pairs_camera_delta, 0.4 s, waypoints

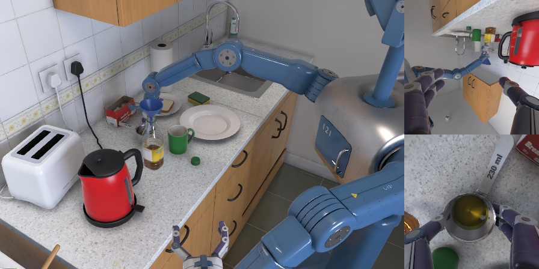R -232 -9 1489, -21 79 58, -13 -61 79, 69, tips 0 -47 145, 12 39 147, -12 39 146. L -8 247 928, -9 -61 79, -100 1 -10, 100, tips 0 60 145, 12 -58 146, -12 -58 146. Camera 942, 4 -79 -61

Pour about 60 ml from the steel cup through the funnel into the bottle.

R: position x=+0 y=-7 z=-6 rotation rx=-0.1 ry=+0.1 rz=-0.1 grip=-15 thumb thumb_x=+0 thumb_y=+18 thumb_z=-2 index index_x=+0 index_y=-15 index_z=-3 middle middle_x=+0 middle_y=-15 middle_z=-2 | L: position x=+0 y=+0 z=+0 grip=+1 index index_x=+0 index_y=+0 index_z=+0 middle middle_x=+0 middle_y=+0 middle_z=+0
